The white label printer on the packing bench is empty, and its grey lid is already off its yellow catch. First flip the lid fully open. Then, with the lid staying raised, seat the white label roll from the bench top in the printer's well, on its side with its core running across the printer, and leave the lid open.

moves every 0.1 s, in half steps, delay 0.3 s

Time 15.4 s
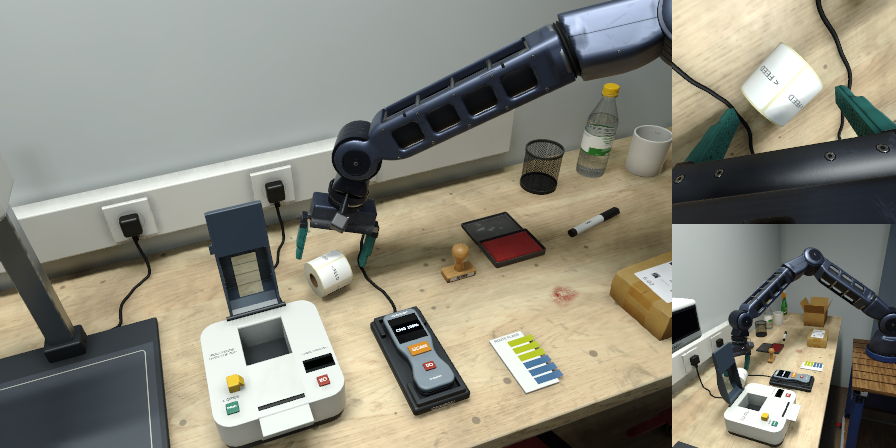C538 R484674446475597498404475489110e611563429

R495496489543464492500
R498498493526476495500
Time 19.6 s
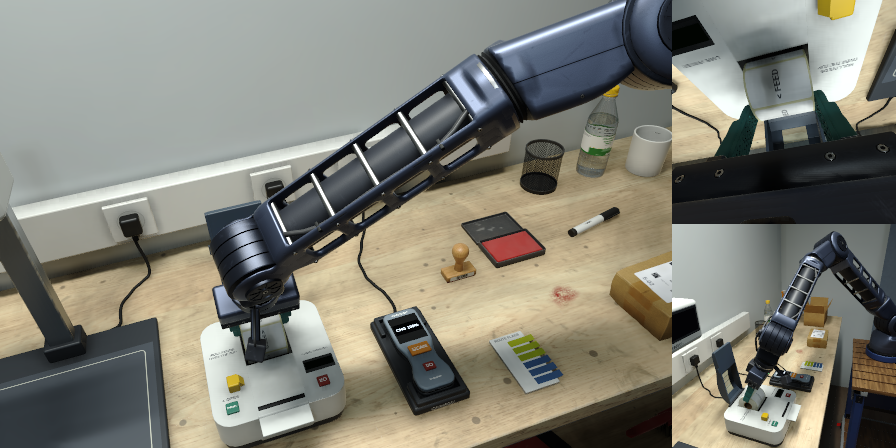C538 R459663397487591539405500470064e577550388

R500508500
hold
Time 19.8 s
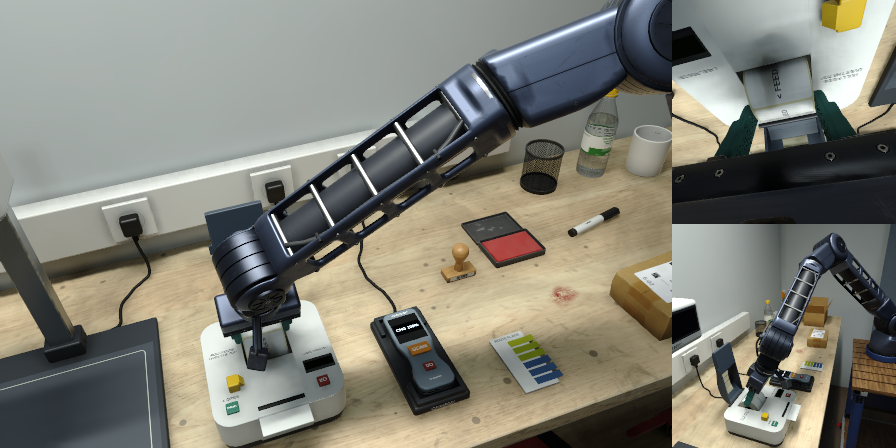C538 R459666397487591539405500470064e575552388

hold
R499500502500500500524
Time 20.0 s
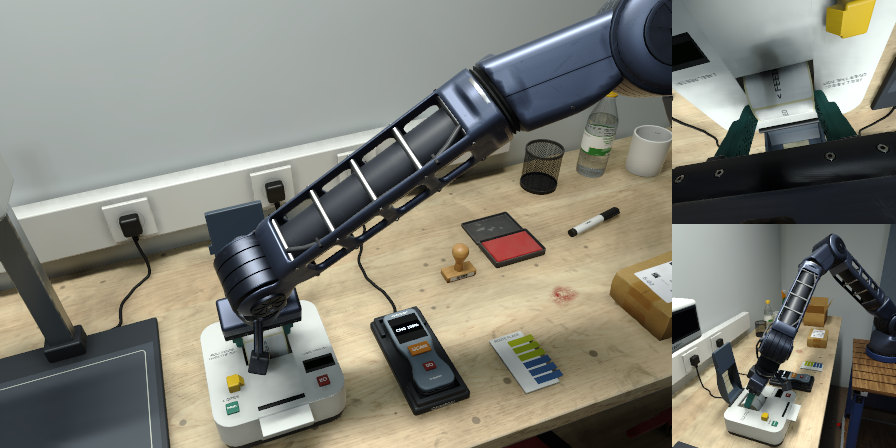C538 R459668397487591539405500470064e575552388

hold
hold
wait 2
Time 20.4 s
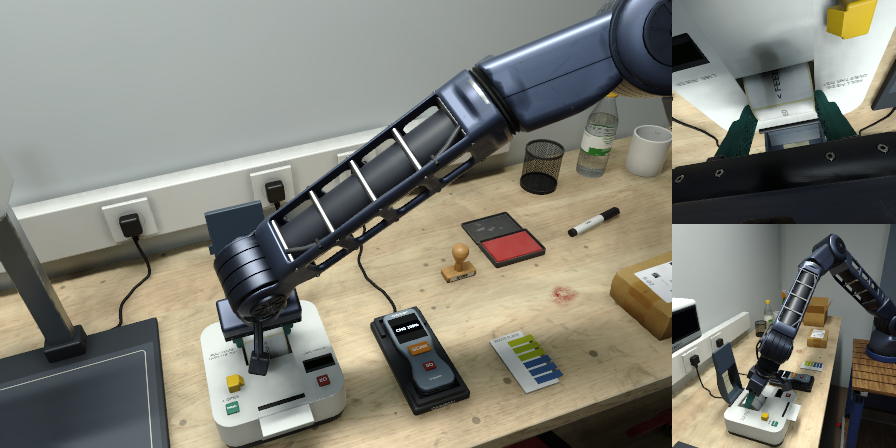C538 R459668397488591539405500470064e575553388

hold
R501490498
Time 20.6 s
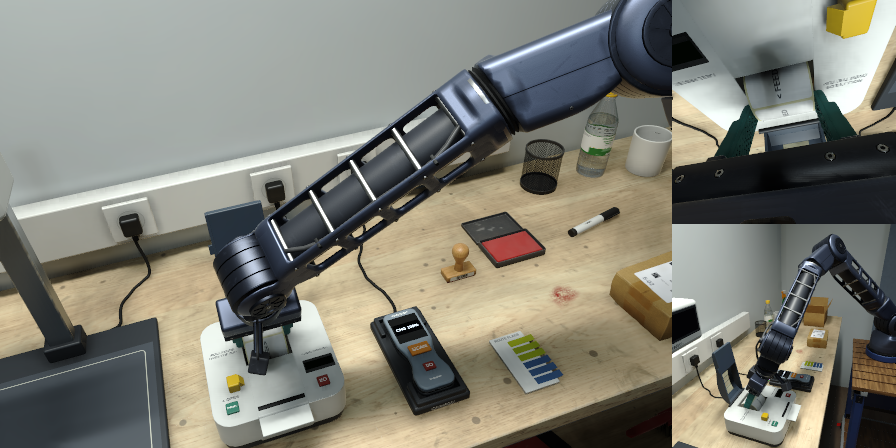C538 R459668397488591539405500470071e575553388

R501470498
R503446492
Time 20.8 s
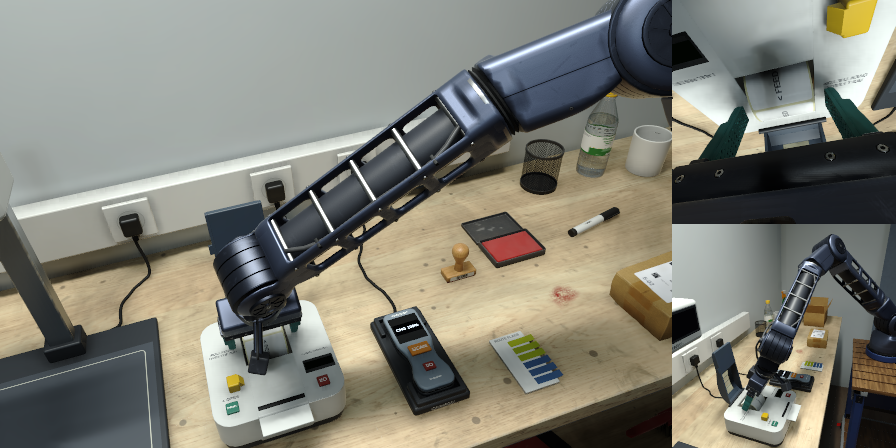C538 R459668397488591539405500470088e575553388

R505424484e527468490
R510412470e532462484
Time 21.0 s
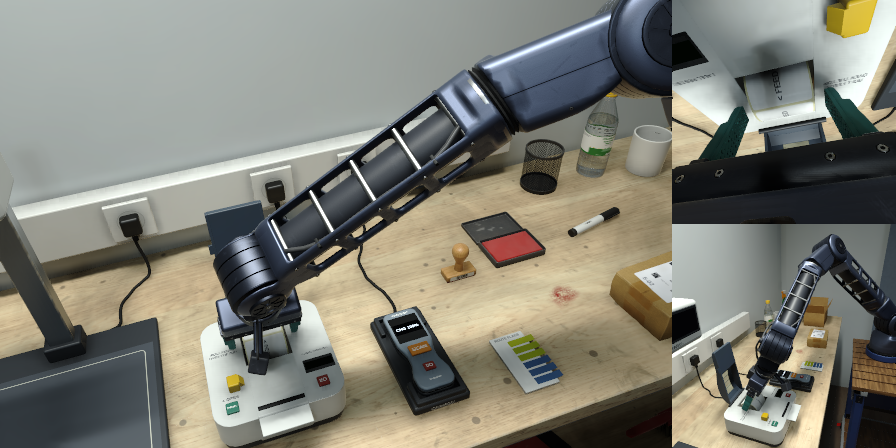C538 R459668397488591539405500470088e575553388

R514408458
R516420452
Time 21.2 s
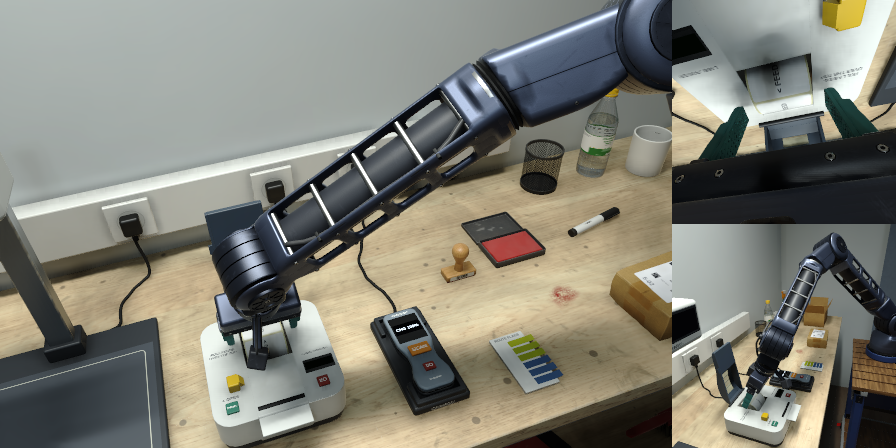C538 R459665397487591539405500470088e576551387

R514432453
R509454467
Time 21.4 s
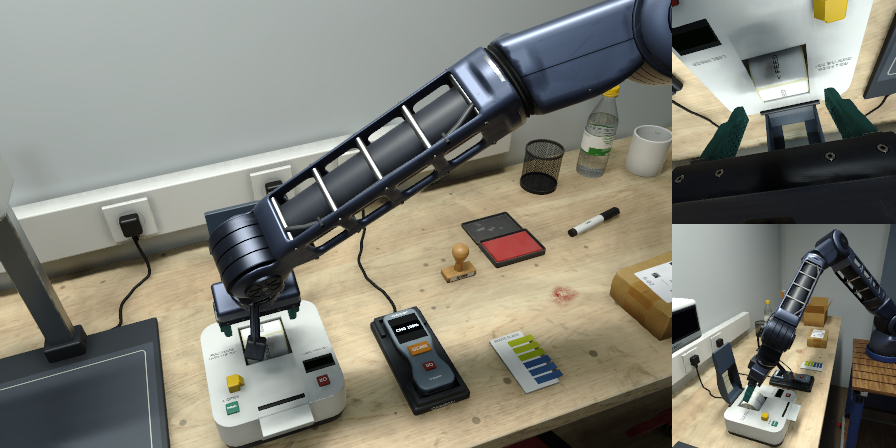C538 R460656395487591539405500470088e579548386

R506474482
hold
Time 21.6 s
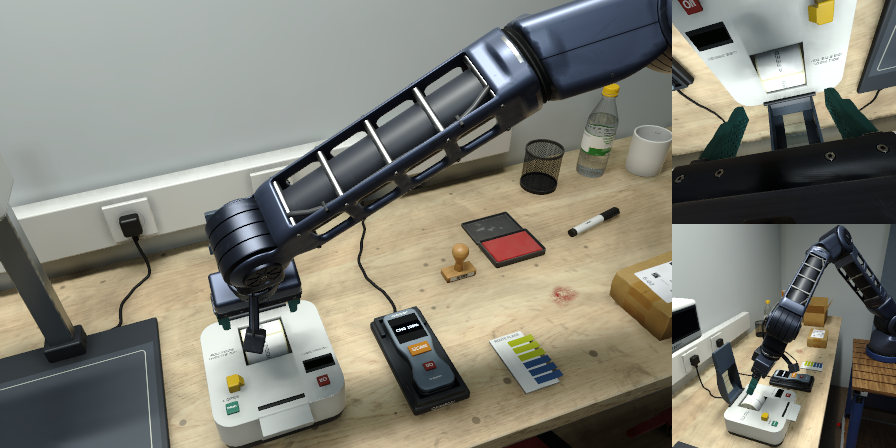C538 R461649390487591539405500470088e582544384

hold
hold
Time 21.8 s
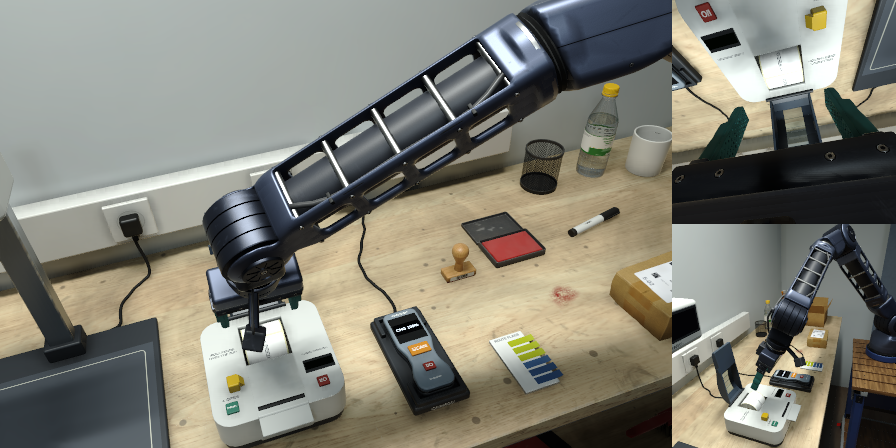C538 R462644387487591539405500470088e583541382

hold
hold
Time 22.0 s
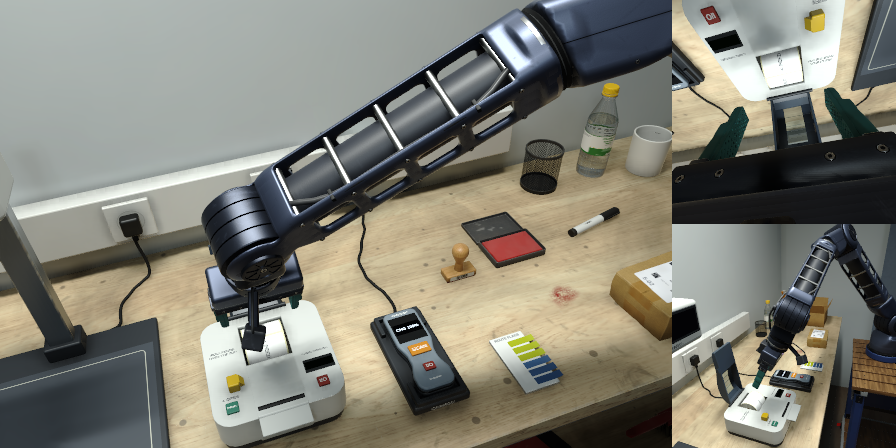C538 R462643386487591539405500470088e584541381

hold
hold
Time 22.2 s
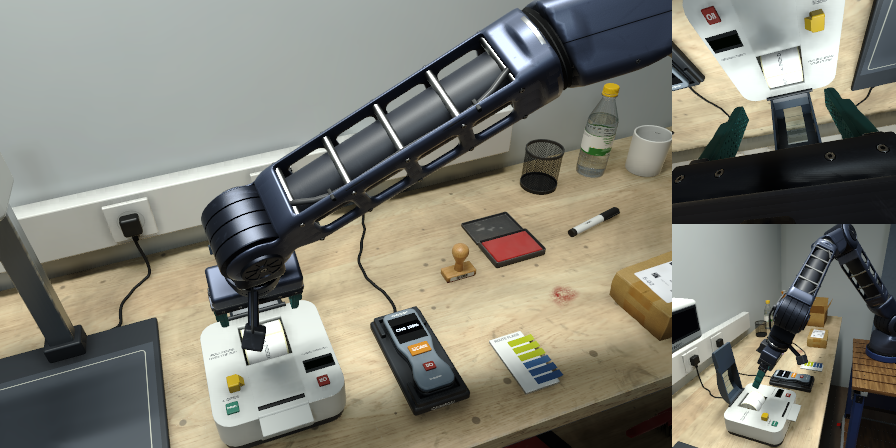C538 R462643386488591539405500470088e584541381

hold
hold
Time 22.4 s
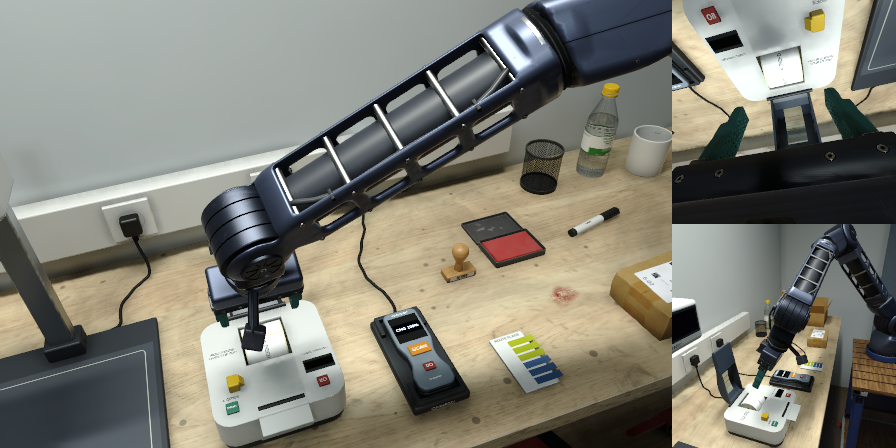C538 R462643386488591539405500470088e584541381

hold
hold
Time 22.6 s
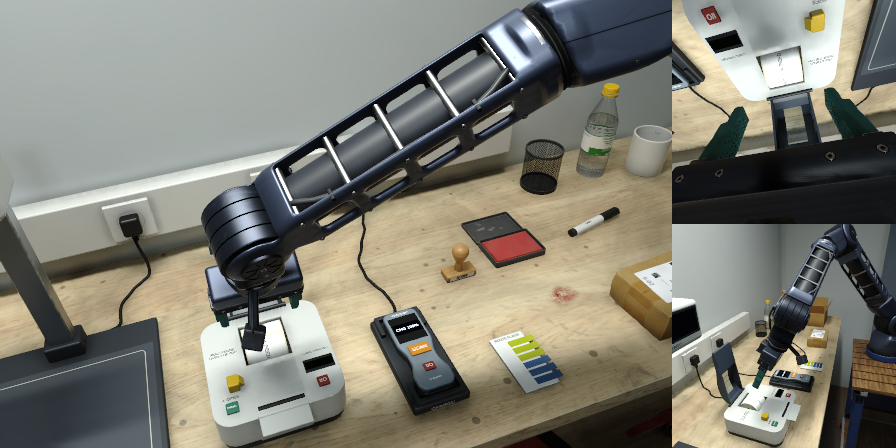C538 R462643386488591539405500470088e584541381

hold
hold
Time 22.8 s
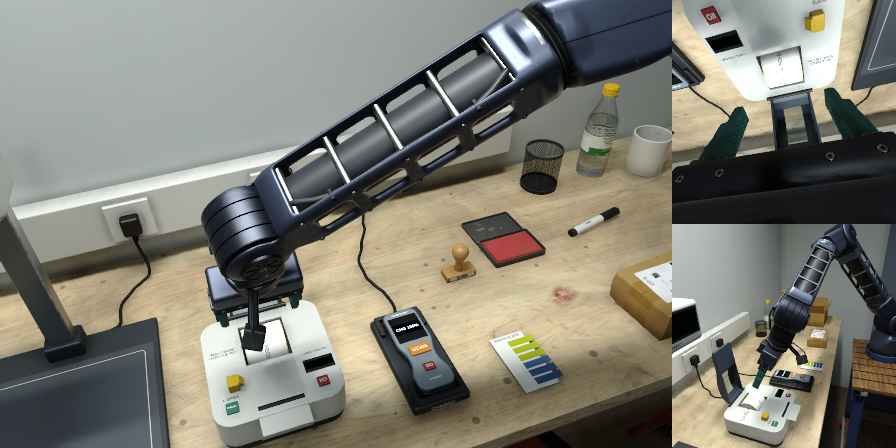C538 R462643386488591539405500470088e584541381

done
